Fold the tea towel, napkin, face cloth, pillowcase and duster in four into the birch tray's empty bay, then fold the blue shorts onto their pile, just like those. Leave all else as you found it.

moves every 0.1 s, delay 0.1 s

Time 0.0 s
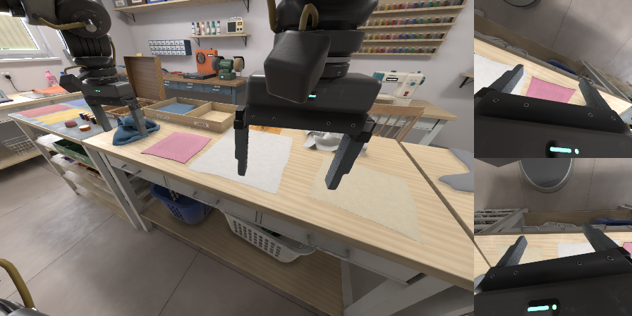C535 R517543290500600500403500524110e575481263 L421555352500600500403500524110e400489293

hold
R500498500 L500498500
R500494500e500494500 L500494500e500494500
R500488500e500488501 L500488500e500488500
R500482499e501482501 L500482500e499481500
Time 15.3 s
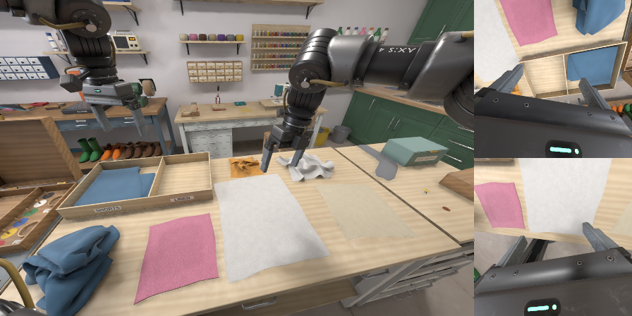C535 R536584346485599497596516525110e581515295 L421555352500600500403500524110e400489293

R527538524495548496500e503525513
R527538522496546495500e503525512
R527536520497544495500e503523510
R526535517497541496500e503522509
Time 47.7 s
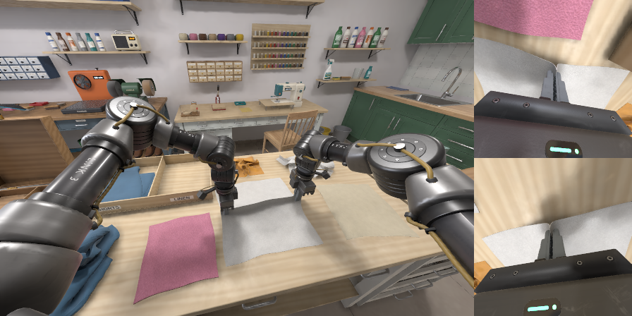C535 R568641365500600501519501402003e582551307 L490641348500600500482500598003e438542338

R502471506501499500500 L502471508501499501500
R501470509502500500500 L501470512503500501500e501476493
R501469511503501500500 L500469513503501501500
R500468511503501501500 L499468514503501501500
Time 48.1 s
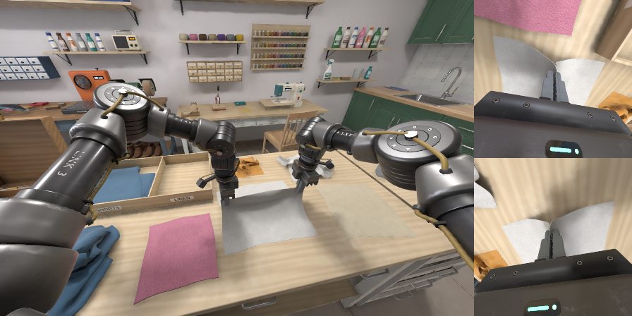C535 R568630367500600502520502402003e581544306 L491630351499600501481498598003e438534336

R500468511503501501500 L500468515503501501500
R500468511503501501500 L500469515503501501500
R501469511503502500500 L500469515504502501500
R501470512504502500500 L499470514504501501500
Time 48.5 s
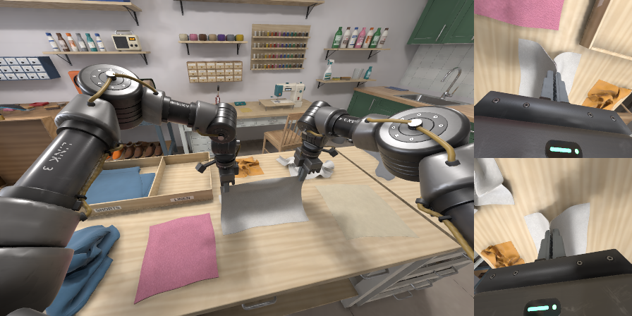C535 R568617371499600506518506402003e578538305 L491617357498600505482494598003e438526333

R499475514505501501500 L499474515505501501500
R499480517506500501500 L498480517505500501500
R499484519506500501500 L498484519506500501500
R498485519506500501500 L498485520507500501500e504489494
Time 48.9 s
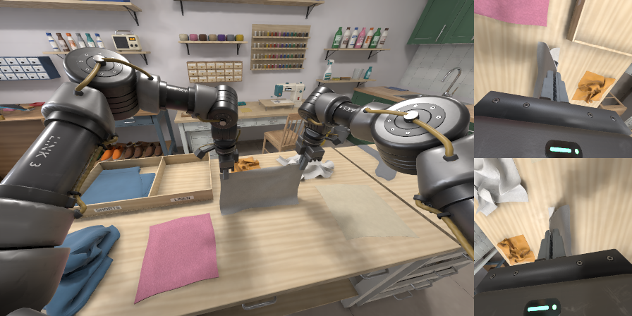C535 R568607377498599512516512402003e574535305 L491607363497599512484488598003e439520331

R498485519506500501500 L498485519507500501500
R498484519507500501500 L498484518507500501500
R498483519507500501500 L498484518506500501500
R498485518506500501500 L498485518506500501500
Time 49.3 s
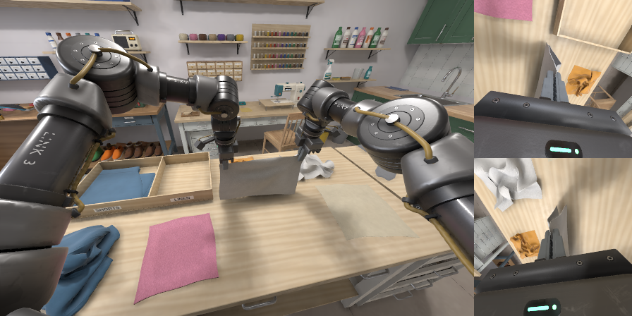C535 R568600384497598520516520403003e569535305 L490601371496598520484480597003e440516328

R499491512504500501500 L499490512504500501500
hold
R500499501501500500500
hold
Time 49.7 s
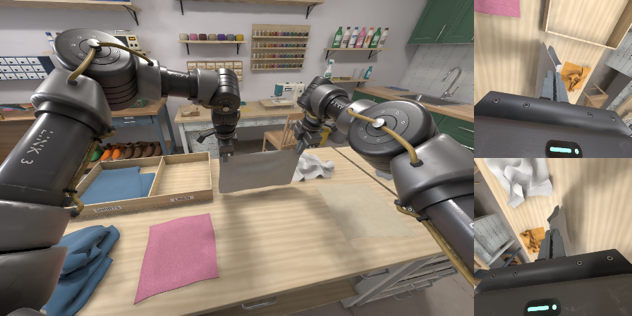C535 R567597389495597526516526405003e566536305 L489597376495597525484474595003e442514327

hold
hold
hold
R501507497 L501507496501500500500
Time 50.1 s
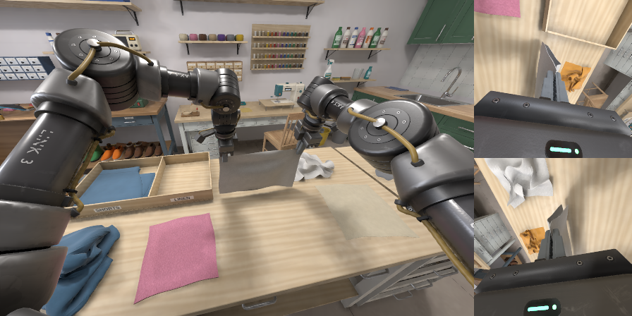C535 R567596389496597526516526405003e566536306 L489596376495597525484474595003e442514328

R502514493501500500500 L502514492
R503518490 L502518490501500500500
R503516489502500501500 L502517490501500500500
R503515486 L503515487502500501500
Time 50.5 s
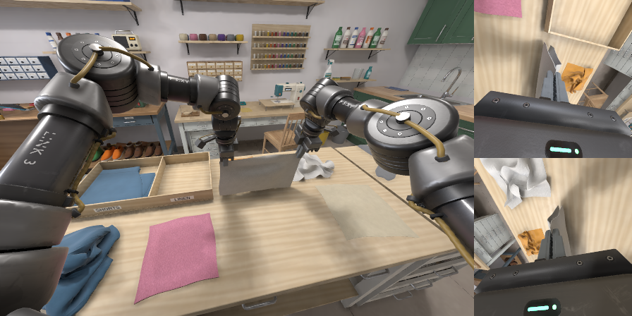C535 R568602387496596527516527405003e577535304 L490602373495596527484473595003e441517329

R503512484502500501500 L503513483502500501500
R503512482503500500500 L503512481503500501500e502500500
R503511481503500501500 L503512481e502500500
R503512481503500501500 L503512481502500500500
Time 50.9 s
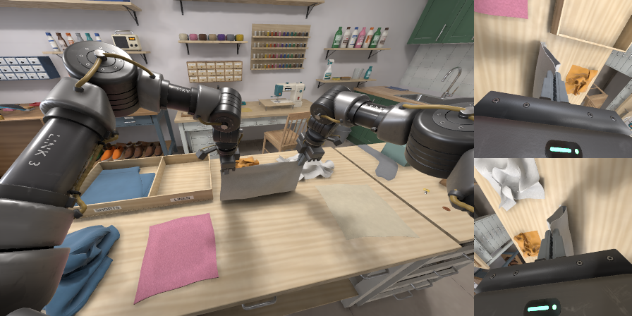C535 R569607380495595530516530406003e593535300 L491607367494595530484469594003e441518329

R504512481502500501500 L504513481502500500500
R504515481502500500500e526502490 L503515482502500501500
R503517481502500501500 L503517482502500501500
R503519481 L503518481502500501500
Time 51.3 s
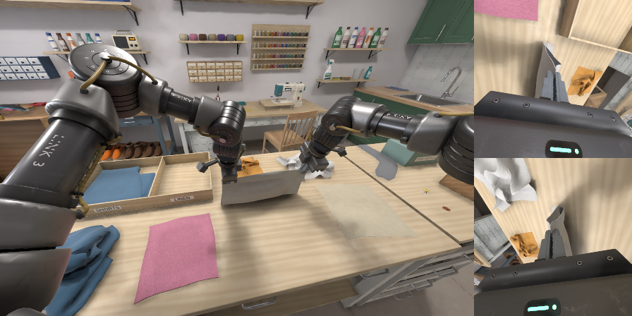C535 R570612374495594533515533407003e602536297 L492612360494595532484467593003e443519330

R504519481501500501500 L504519481502500500500
R504518482502500500500 L504518481502500500500
R503519481502500500500 L503518481502500500500
R503519481502499500500 L503518481
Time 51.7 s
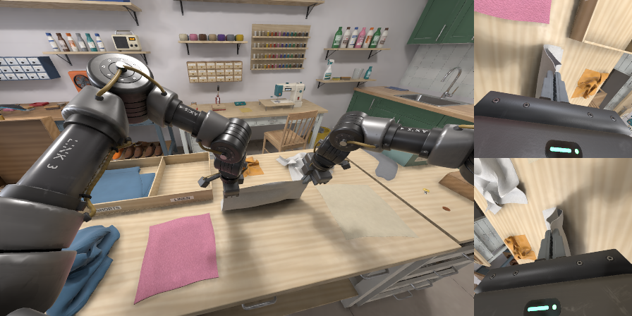C535 R571619366494593535515536408003e610539294 L494620353494594535484465592003e447523332

R504517482 L503517483502500501500
R502511488501500501500 L502512489
R500505495
R500500500
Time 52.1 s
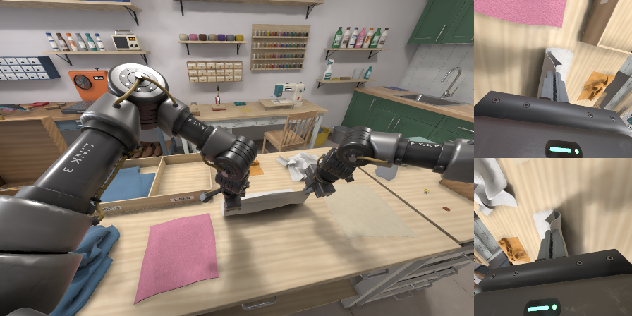C535 R572626360494593537516537409003e616543291 L495626346493593537485462591003e452527333

hold
hold
hold
hold
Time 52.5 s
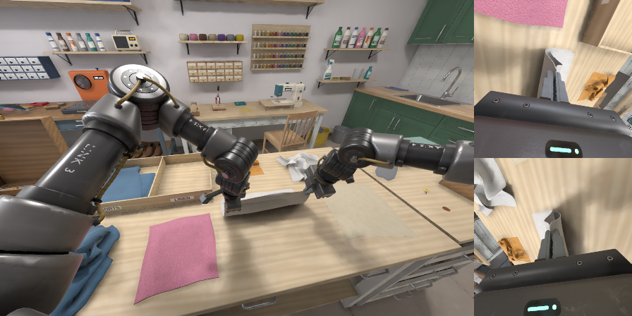C535 R572626360493593537515538409003e617544291 L495626346493593537485462591003e452527332

R501500500
hold
hold
hold
hold
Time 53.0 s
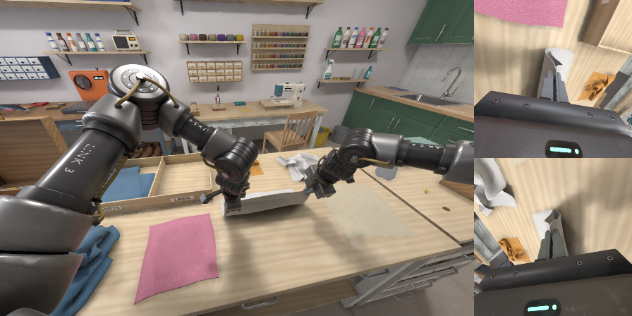C535 R573626360493593537515538409003e617544291 L495626346493593537485462591003e452527333

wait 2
R501508491501500500500 L501508491501500500500e510502499
R503516483503500500500 L503517483503500500500
R505522478503500500500 L504522477503500501500
R506522478503500501500 L505522477503500501500
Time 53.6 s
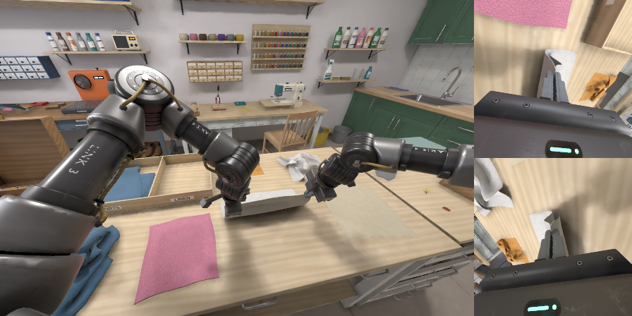C535 R573630355494592539515540409003e621547289 L495631342493592539485460590003e459529332

R504522478503500501500 L504521478503500501500
R503522478503500501500 L503522478503500501500
R503521479503500500500e514513490 L503522478503500501500e538509490
R504521479503500500500e513513490 L504521479503500501500e540508487
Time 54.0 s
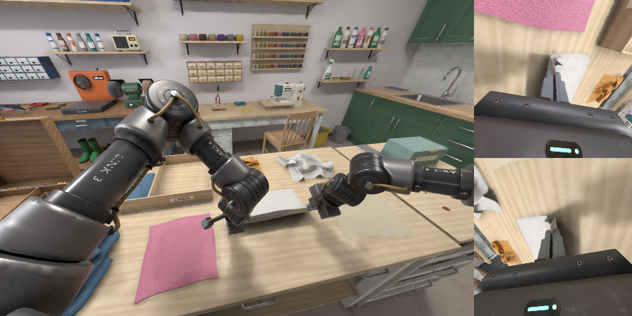C535 R575638348493590542515543411003e626552285 L497638334492590542485457589003e467535332

R504516482503500501500e510510492 L503516483e531507489
R503512486e509510493 L502511487501500500500
R501508490e506507495 L501509489501500500500
R500508490501500500500 L501508490
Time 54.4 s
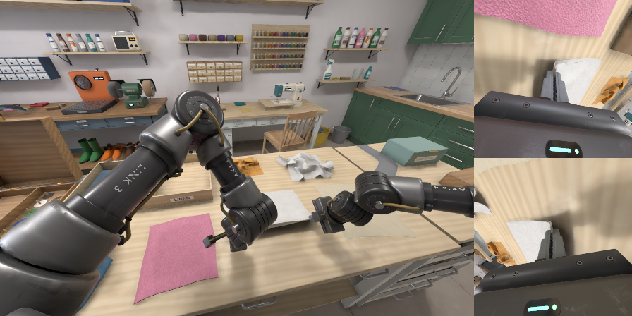C535 R576645341492589545514546412003e630556282 L498645328492589545485454588003e479538328

R502508490 L501508490501500500500
R503508490 L502507490501500500500
R501504494 L502505493
hold
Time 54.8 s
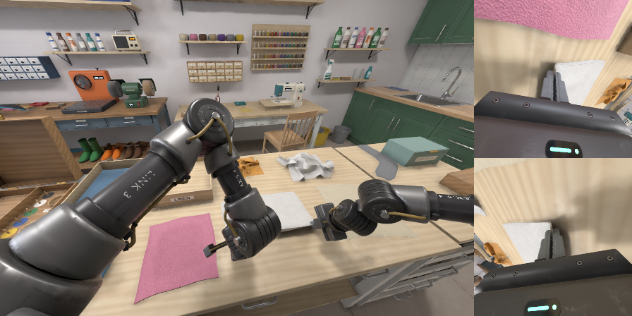C535 R576648337492588546514547413003e632559280 L498648324492588546485453587003e484541326

R499500500 L499500500
hold
hold
hold
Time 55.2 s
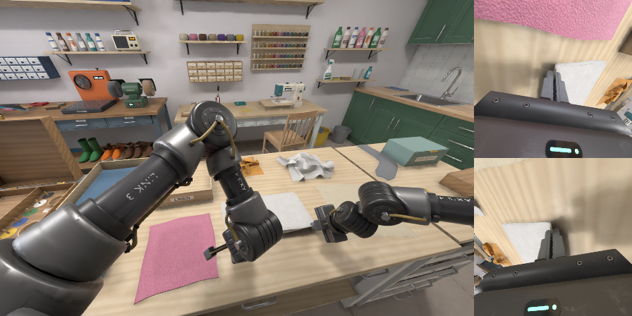C535 R577648336492588546514547413003e633559280 L499649323492588546485453587003e486542325

R501498499500500500510 L500498500500500500510
R500497499500500500517 L500497500500500500517
R500496499 L500497499
R500496499500500500516 L500497499500500500513
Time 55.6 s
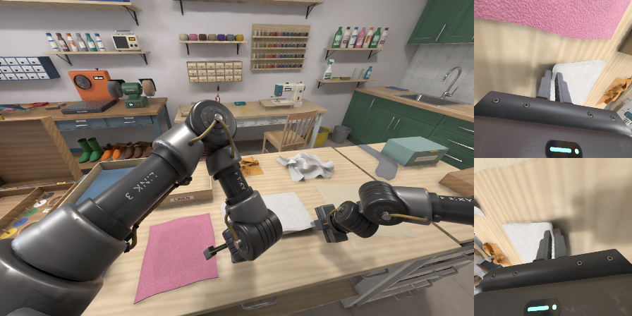C535 R577648336492588546514547413014e633559280 L499648323492588546485453587017e485541325

R500496499 L500497499
R500496499500500500507 L500495499500500500507
R500492498 L500491497
R501486496500500500506 L500486496501500500506
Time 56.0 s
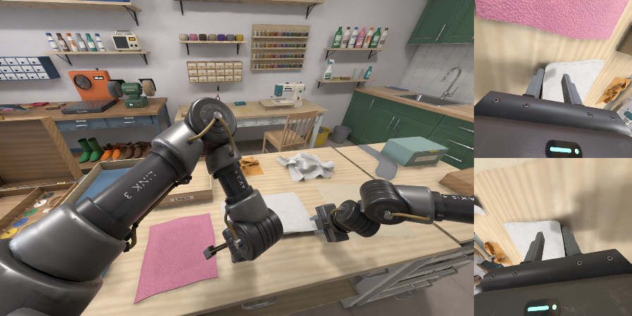C535 R577647336492588546514547413037e633558280 L499647322492588546485453587037e485540325

R501483495 L501484495
R501483495501500500507 L501484494500500500507
R501484495 L501483495
R501485495 L500484496
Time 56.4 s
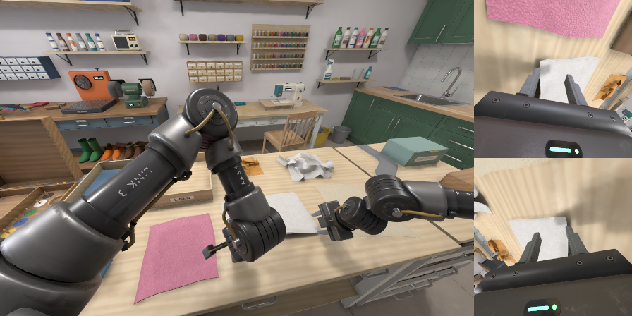C535 R577641334492588547514547413050e634554278 L499641321492588547485453587050e486535323

R500489497 L500490497
hold
hold
L500500501
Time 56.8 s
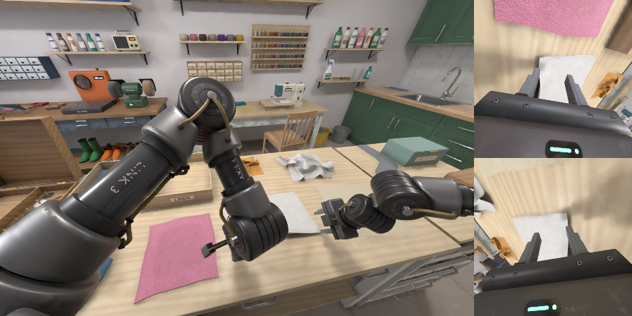C535 R577636333492588547515547413050e635551277 L499637319492588546485453587050e485531322

hold
hold
hold
R499500500
hold
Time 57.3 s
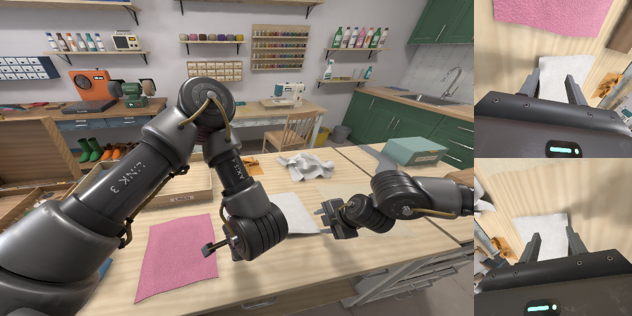C535 R577636333492588547514547413050e635551277 L499637320492588546485453587050e485531322

R499500500
hold
hold
R495498500497507502503e490492509 L502498509497507502503
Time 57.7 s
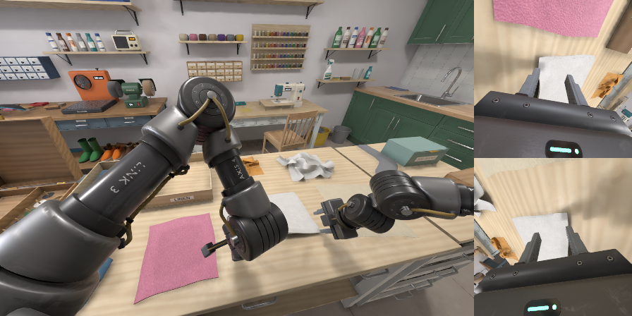C535 R577636333492588547514547413050e634551277 L499637319492588546485453587050e485531322

R490496500494514504507 L504497520494514504507
R485495500492517505500 L503496527493518505500
R485496500492518505506 L502496528493518505506
R486496500492518505500 L504495527493518505500e465495512
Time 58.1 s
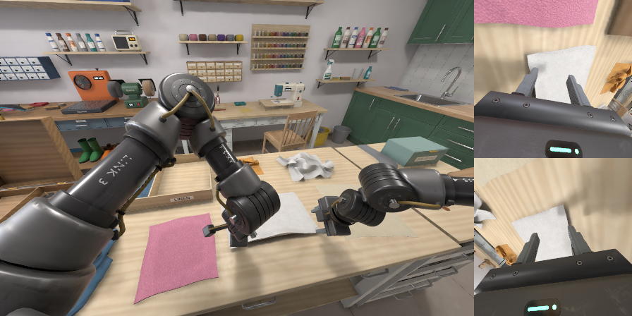C535 R573635333495592540493540408060e628547283 L501635328495592540507460592060e472530328

R488496498492518505503 L506495526492518505503e468496509
R488496498492518505500 L505495525493518505500
R487496499493518505504 L504496526493518505504
R486495500493517505500 L503496526493518505500
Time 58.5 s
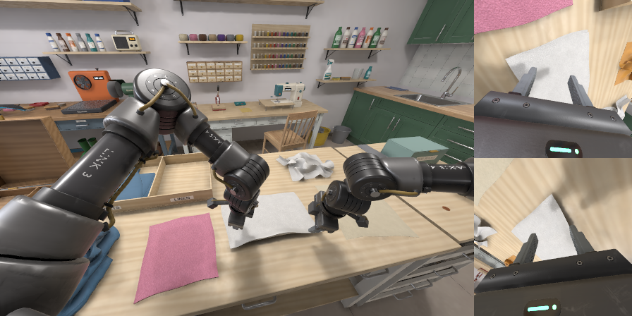C535 R568633333497595532470530409067e622545288 L502633337497595532529470591067e462528331

R486496500493517505503 L504496526492518505503
R487496499492518505500 L505495525493518505500
R486496499492518505500 L506496525493518505503
R484499498493518504500e483496510 L511499523494519503500
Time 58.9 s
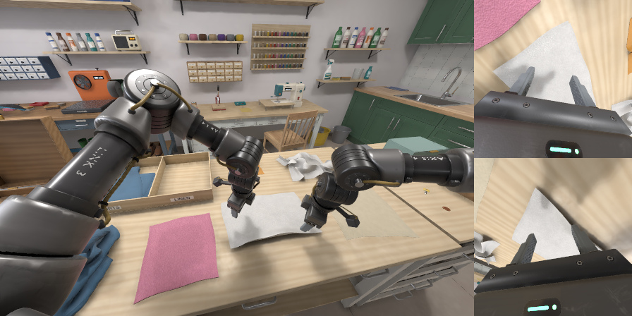C535 R562632332497597523447518417070e616544291 L504632348497597523552482583073e457529332

R482502496495518502505 L516502520495519502500
R481504495495519501500 L519504518495519501500
R480504495495518501500 L520504517495519501505
R480504495495518501500e476498511 L521504517495519501500
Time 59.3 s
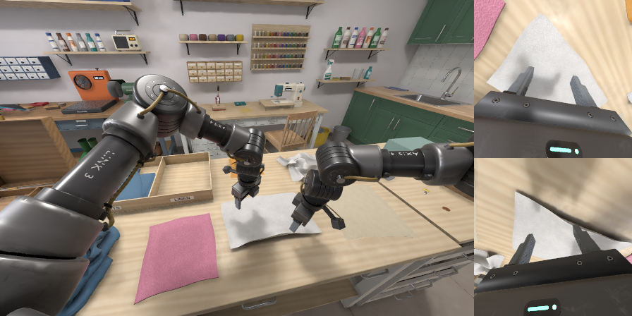C535 R555633331499599516427510432075e609543296 L511633356499599516573490568078e460531333

R480504495495519501505e475493510 L521504517496519501500
R481504495495519501500e476495509 L520504517496519501500e520515499
R480504495495519501500 L520504517495519501505e520520499
R480504495495518501500 L520505517495518501500e523522497
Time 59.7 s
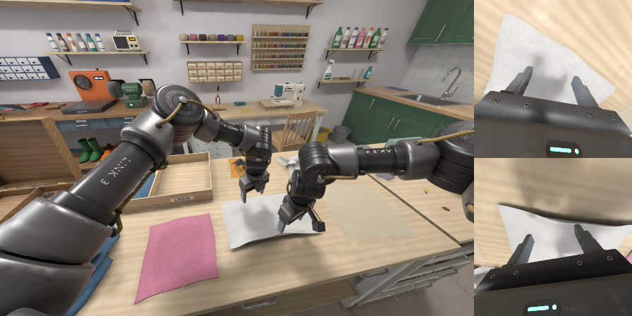C535 R546635329501600508411505455080e597543301 L520635364500600508589496545083e470538332

R480504495495519501505 L520505518495519501500e528523494
R481504495495519501500e481502506 L520504518495519501500e535523490
R482504495495517501500e481497505 L519503516496517501500e537526487
R488502497497511501500e486496503 L514501510498512500500
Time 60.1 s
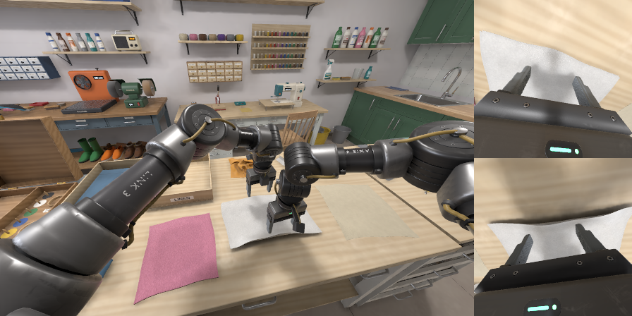C535 R539636327501600501402501479085e589543304 L528636370500600501598500521083e483547328

L505501504500505500503
hold
hold
hold
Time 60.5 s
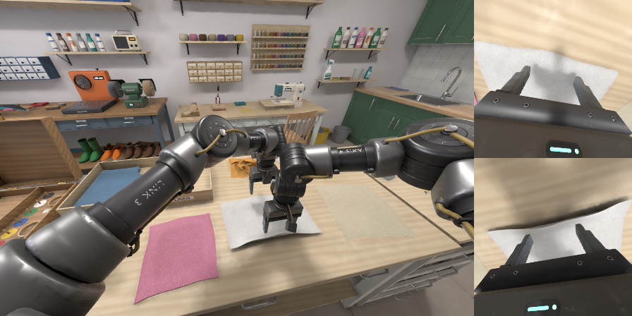C535 R537637327500600500401500483085e588543304 L529637371500600501599500516086e486549327

hold
hold
R500511501 L500511500
R500522502 L500522501e504523501
R500530502 L499530501e504528501
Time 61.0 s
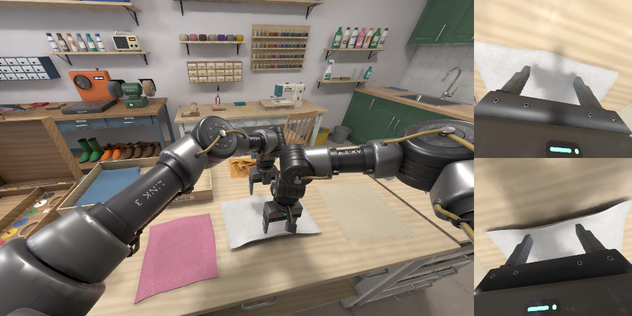C535 R538639327500600500401500483085e588544305 L529639371500600501599500516086e486550327

R500528503 L499528502
R500520501 L499520501500500500500
R500511500 L500511500
R500505500 L500504500
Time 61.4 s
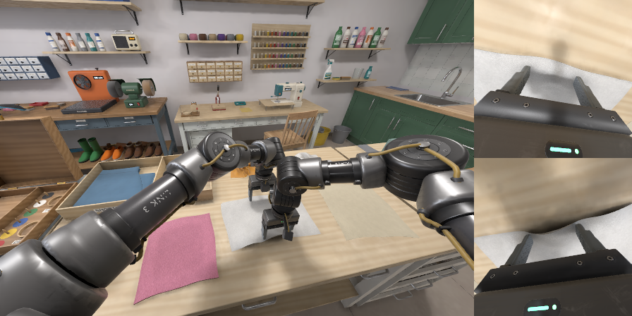C535 R537649328500600500401500483085e587552305 L529649372500600500599500517086e487560326

R500505500 L500504499
R500505500 L500505500
R500504500 L500505500
R500502500 L500503500
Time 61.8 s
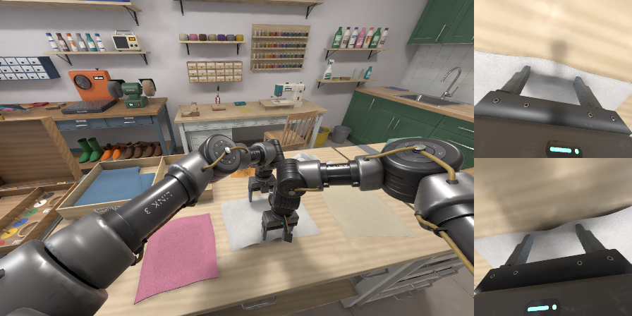C535 R538651328500600500401500483085e587554306 L529651372500600500599500517086e487561326

L500501499500500500497
L500502500500500500496
R500500501500500500497 L500502500500500500504
R500500500500500500506 L500502500500500500507
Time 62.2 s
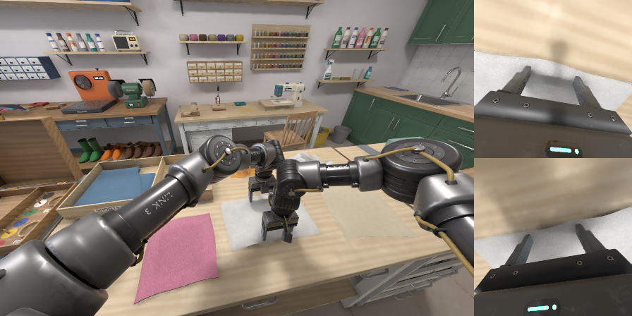C535 R538651328500600500401500483085e587554306 L529651372500600501599500517080e488562327

R500500500500500500492 L500501500500500500497
R500500500500500500497
hold
hold
